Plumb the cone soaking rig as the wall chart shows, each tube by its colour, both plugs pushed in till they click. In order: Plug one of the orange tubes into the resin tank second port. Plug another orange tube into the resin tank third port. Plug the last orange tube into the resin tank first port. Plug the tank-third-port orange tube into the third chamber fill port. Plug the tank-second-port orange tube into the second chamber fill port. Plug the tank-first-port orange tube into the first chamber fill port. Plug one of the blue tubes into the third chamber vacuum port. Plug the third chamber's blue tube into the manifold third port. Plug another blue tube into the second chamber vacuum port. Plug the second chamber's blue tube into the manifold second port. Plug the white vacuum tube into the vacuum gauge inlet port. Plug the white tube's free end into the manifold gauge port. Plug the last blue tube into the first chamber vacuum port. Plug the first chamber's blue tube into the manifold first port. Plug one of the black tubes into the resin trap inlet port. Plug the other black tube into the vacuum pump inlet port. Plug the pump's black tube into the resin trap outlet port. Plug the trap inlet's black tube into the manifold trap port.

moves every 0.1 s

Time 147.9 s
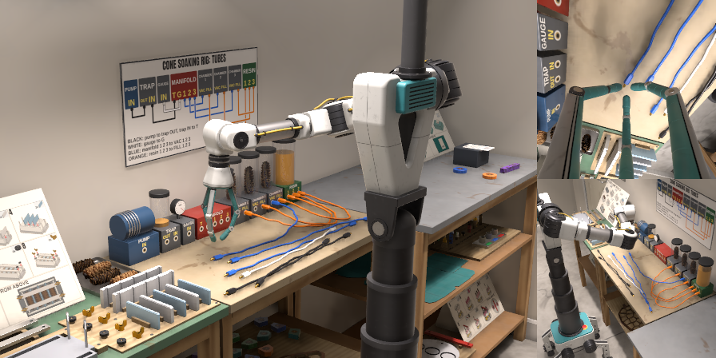C515 R466673747494600495565500424019t500484700i514508700m487508700e555596784

R518536506
R514534504
R508527502501500500500
R503517500
R500511498
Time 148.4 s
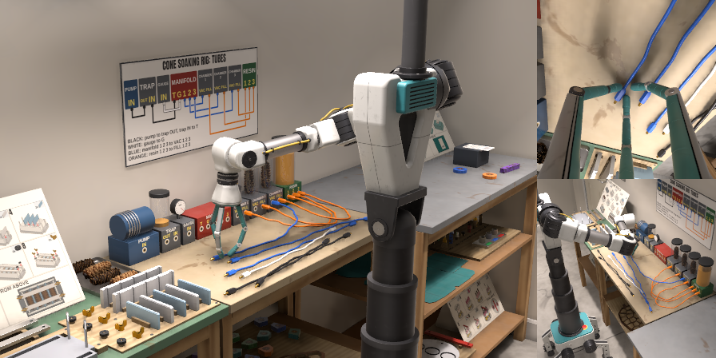C515 R471687749494600495566500425019t500484700i514508700m487508700e561602785

hold
hold
hold
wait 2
R502500500t500505500i495497500m505497500
R503501501
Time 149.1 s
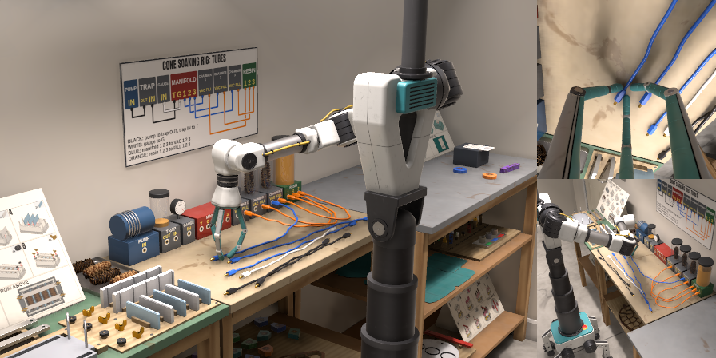C515 R471687749494600495566501425015t500486700i511506700m488507700e560603784

Rt500501500m505497500
Rt500499500i496497500m501499499
R501501500i496497500
R500502499i496497500
Ri496497500
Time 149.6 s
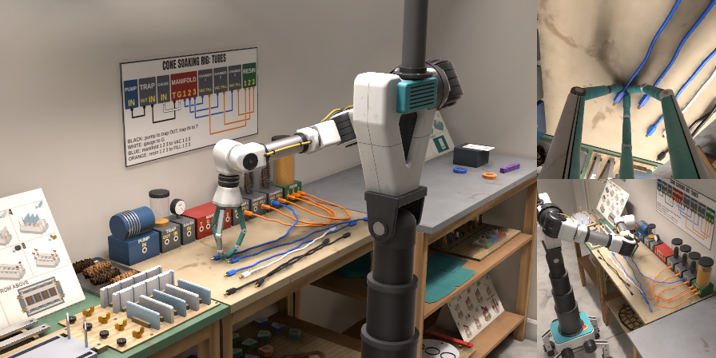C515 R471688750494600495566501425011t500485700i506503700m489507700e561603785

Ri496497500
R500501499i496497500
R500500499i495497500
R500497499
R500492499t500507498i493496497m507496498
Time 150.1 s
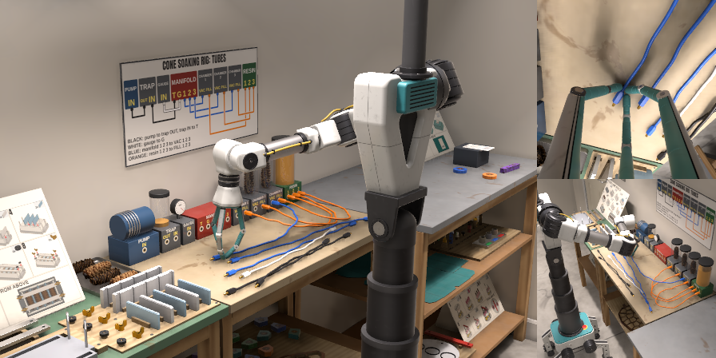C515 R471687750494600495566500425008t500484700i502502700m489506700e561603785

R501481502500502500500t500519493i480488489m521488491
R503470507500506501500t500529488i468481480m532481483
R508466518499516501500t500528488i467481479m530482483
R513469530498525502500t500519493i476486487m519489491
R515476538498532502500t500514495i482490491m512494495
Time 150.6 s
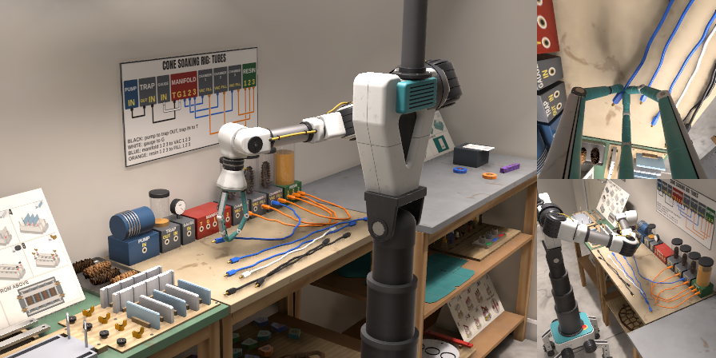C515 R474676757491599495549500413001t500487699i502501700m496502697e566599789

R516483541499535502500
R516490541499536502500m512493495e530498514
R515495541499536503500e529499512
R515499541500535503500
R515502540500535503500
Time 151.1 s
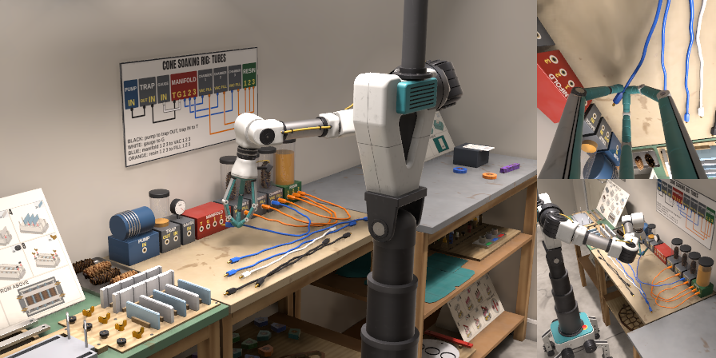C515 R480673776486599500498500400001t500487699i502501700m495503697e579598795

R515505540501535502500
R515508541501536502500
R514509541502536503500
R512510541502534503500
R504512537502527502500
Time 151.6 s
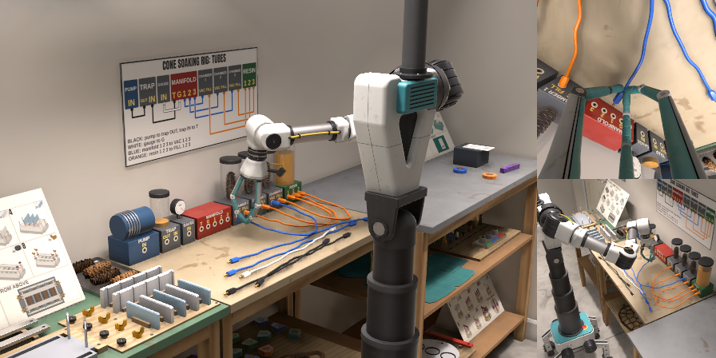C515 R486677795484598509448500415001t500487699i503501700m496503697e588602796

R495515532501518501500
R489514522501510501500
R488511514
R492505506
R496502502
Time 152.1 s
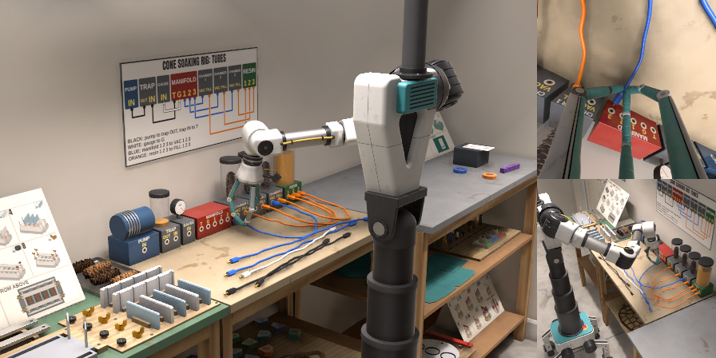C515 R482682803485598512438500422001t500487699i503501700m496503697e585604794

R498500500
hold
hold
hold
R496498499
R492497500
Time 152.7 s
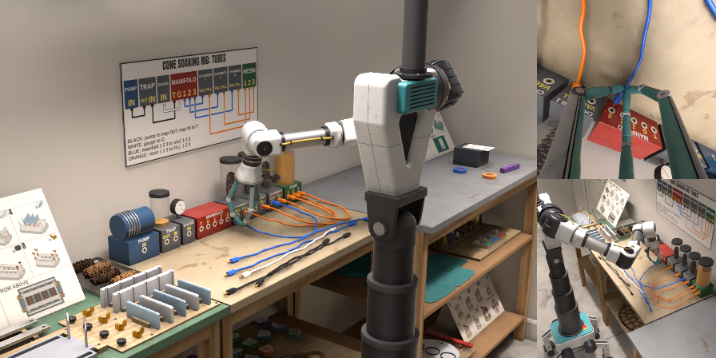C515 R481682804484598512438500422001t500487699i503501700m496503697e585604794

R491497501
R493497502
R495498503
R496498503
R496499502
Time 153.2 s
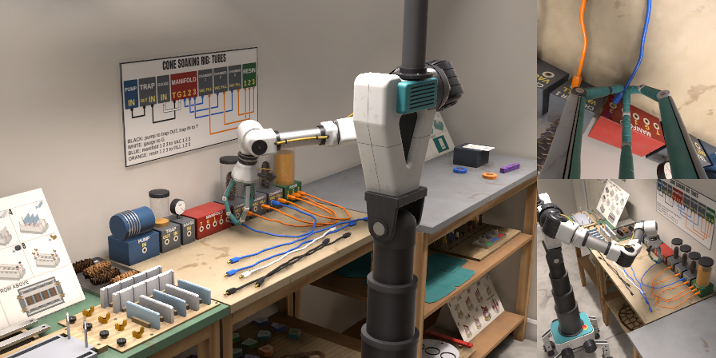C515 R478682805485598512438500422001t500487699i503501700m496503697e581603794

R497499501
R498498500500499500500
R499496501
R498495501500498500500t500516494i480488490m514492494
R498495501t500519493i476486487m517490492
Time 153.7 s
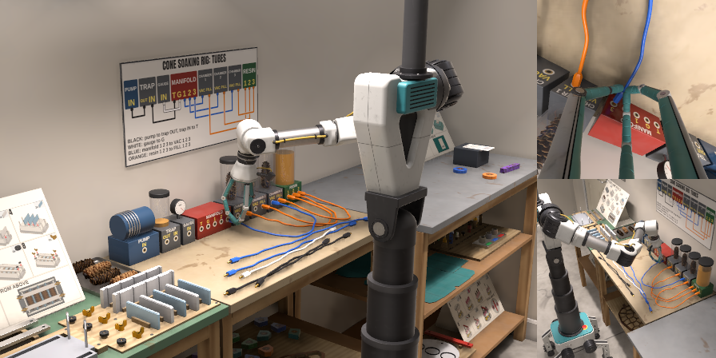C515 R478681806485598512439500421001t500487699i503501700m496503697e581603793

R497496502t500522492i473484485m521488490
R496497502i474485485m520488490
Rt500519493i475486487m518489492
Rt500514495i482490491m511493495
R498498501t500509497i487492494m506496498
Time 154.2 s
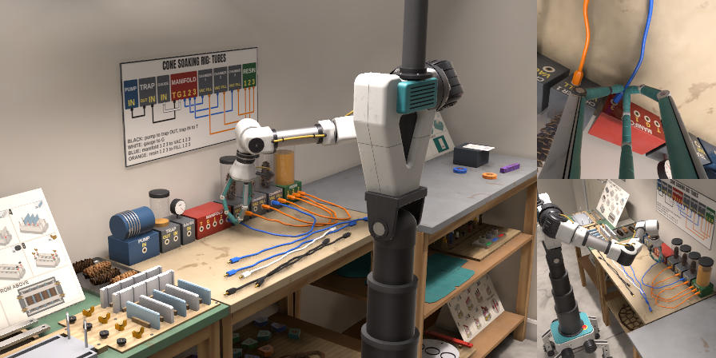C515 R477681806485598511439500421001t500487699i503502700m496503697e580603793

Rt500507498i490494496m503498499
hold
hold
hold
R499497501501497500500
R498497501500496500500
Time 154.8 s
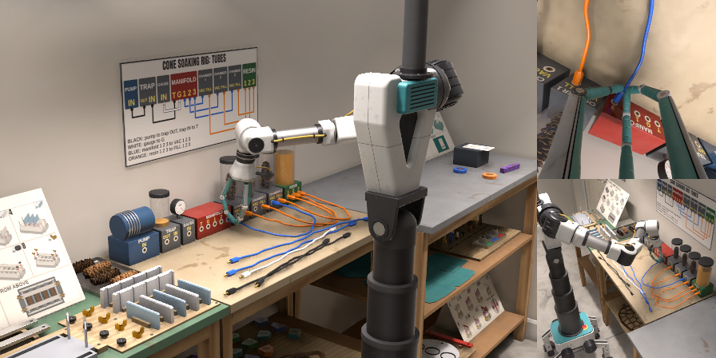C515 R477681806485598511439500420003t500487699i503502700m495503697e580603793

R495497503500496500500
R492497505
R490497507
R489496507
R491496506
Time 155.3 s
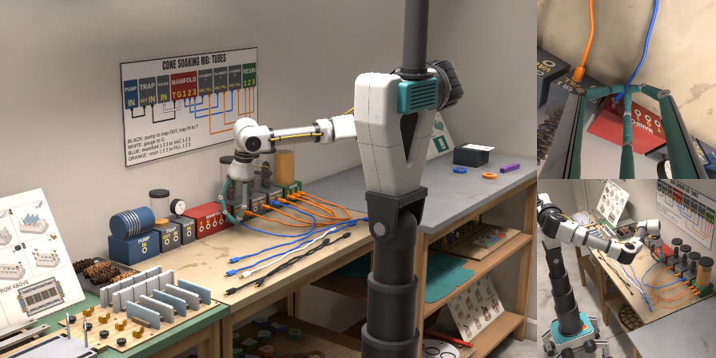C515 R476681808486598510442500418004t500487699i506502701m497505697e577602793

hold
R498499500
R502499497
R504499496
R504500496
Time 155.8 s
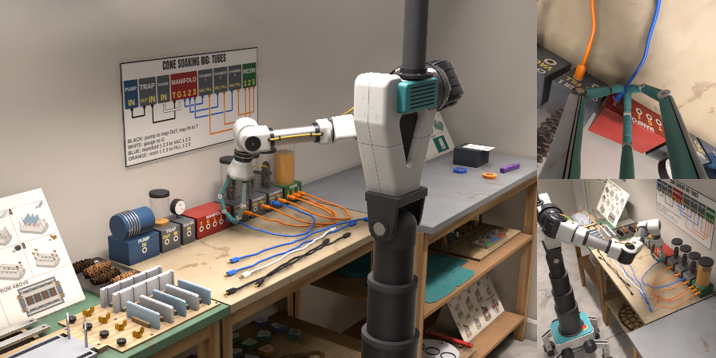C515 R475681808485598511442500418004t500487699i505502701m497504697e578602793

hold
hold
hold
R498498500500499500500
R494496502
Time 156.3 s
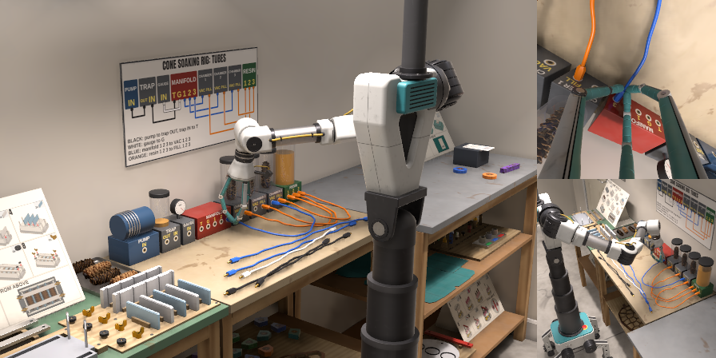C515 R476681808484598511443500418003t500488699i505502701m496504697e579602793

R492496504500499500500
R490496505500499500500
R491496505
hold
R496497502
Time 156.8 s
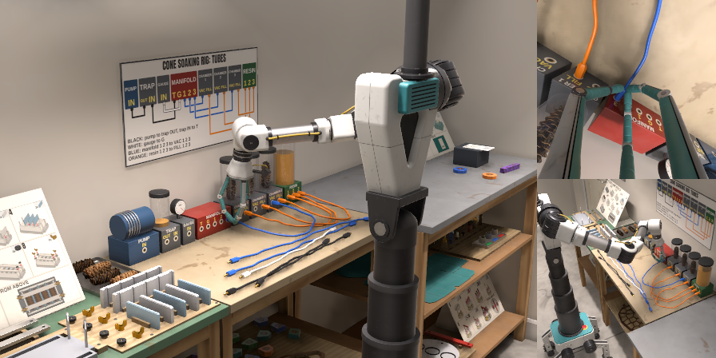C515 R475681808486599510444500417004t500488699i506502701m497505697e576602793

R500498499
R501498498
R501499498
Ri487493494
hold
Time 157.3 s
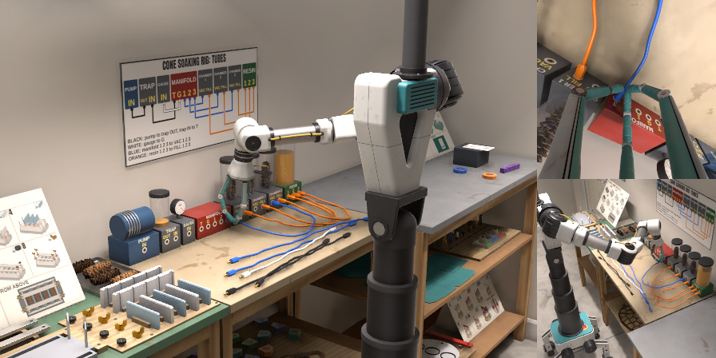C515 R475681808485598510444500417003t500488699i505502701m496504697e578602793

hold
Rt500506498i489494495m502497499
Rt500502499i497499497m497500501
Rt500498500i505504498m492503502
Rt500497501i508505499m490504502
Rt500497501i509504500m492503502
Ri505502500m492503501
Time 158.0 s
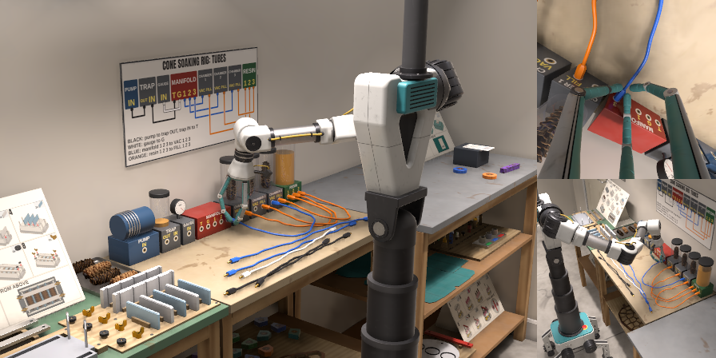C515 R476681808484598510444500417014t500485700i513508700m492506698e578602793

Rm491503502
R499498499m491503502
Rm490503502
Rm490503502
R499495499m489503502
R501490498m489503502e501494503
R506481498500502500500m489503502e506490507
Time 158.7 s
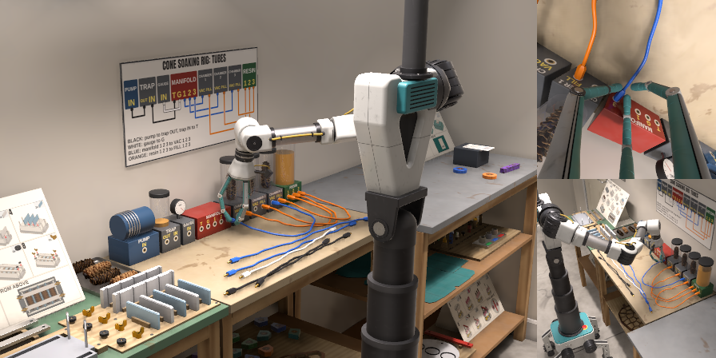C515 R476680808484598510444500417019t500484700i514508699m488509699e579602793

R514472498500506499500m490502502
R528471501499513499500m500499500
R541474507499521499500m506498499
R552482514499529499500m507498498
R557489517499532498500m505499499
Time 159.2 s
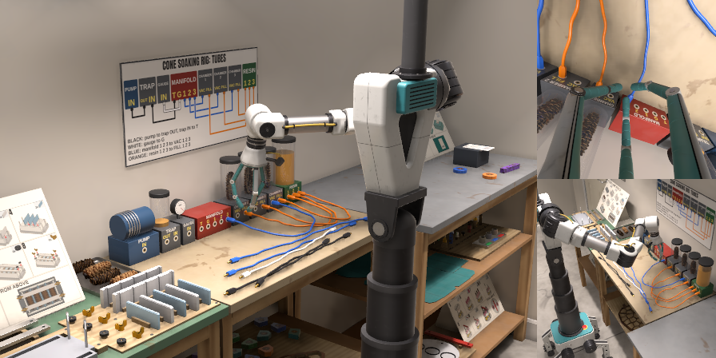C515 R489670810487598513427499432021t500484700i514508699m484509700e590598798

R558494518498534498500
R557497518498534498500
R558499519498534499500
R557499519498534499500
R558500519498534499500e543492501
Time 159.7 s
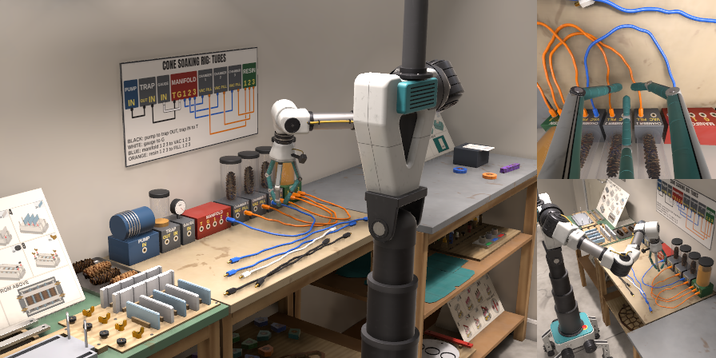C515 R514669819496599514403499476020t500484700i514508699m486508700e609597800

R558500519498534499500e542488501
R558500519498534499500e543488499
R558500519498534499500
R558501519498533500500
R558500520498533500500
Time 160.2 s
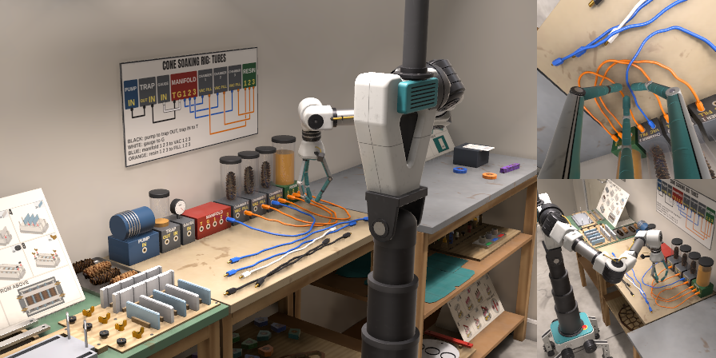C515 R540670828503599511404500527020t500484700i514508699m486508700e627593799

R559500520498534501500
R560500520499534500500
R557500519499532500500
R552500517499529501500
R543499514499525501500
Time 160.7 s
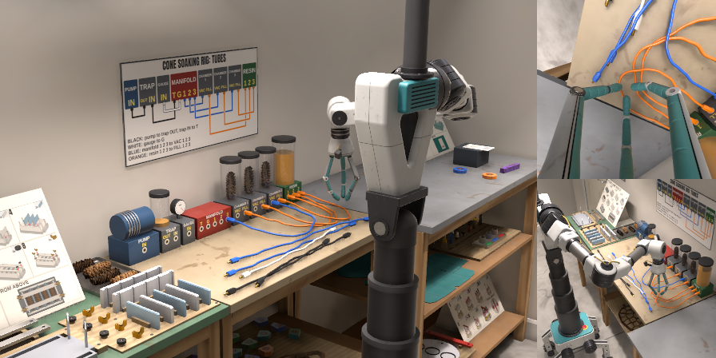C515 R565670837506600506428500569020t500484700i514508699m486508700e644585796

R533499510499519501500
R522499506500513500500
R514499503500508500500
R508499501500505500500
R504498500
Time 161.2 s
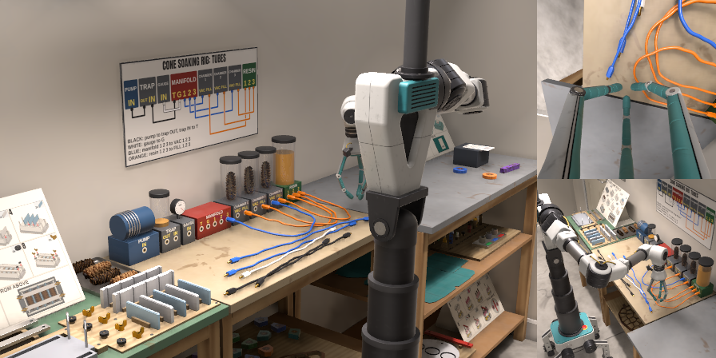C515 R575671840506600504443500582020t500484700i514508699m486508700e651581794

hold
hold
hold
R503506489500498500500
R506515479500497500500
R509525470500496500500
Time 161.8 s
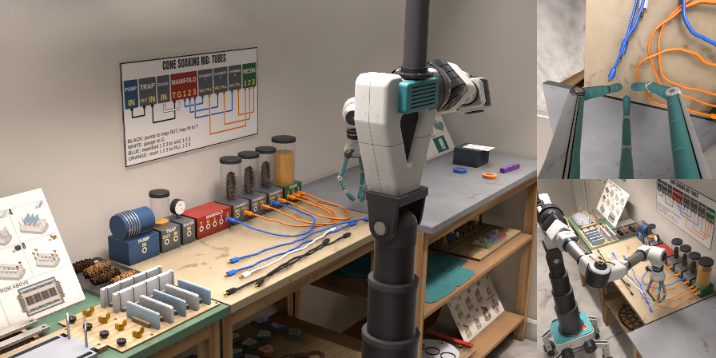C515 R576673838506600504443500582020t500484700i514508699m486508700e652580794

R509530468501495500500
R507530475
R505526485
R502518493500499500500
R501511497
